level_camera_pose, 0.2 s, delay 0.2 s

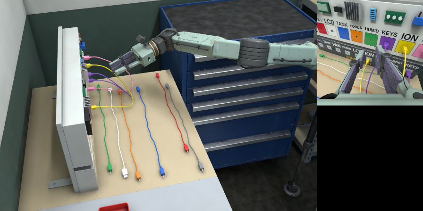R -180 723 1146, -84 24 -48, -51 -8 86, 25. Base. Camera 914, -2 62 78, 100 3 0
R455681536416524452449492586025 B500500500

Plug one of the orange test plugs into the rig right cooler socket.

R463689514433530432427486567025
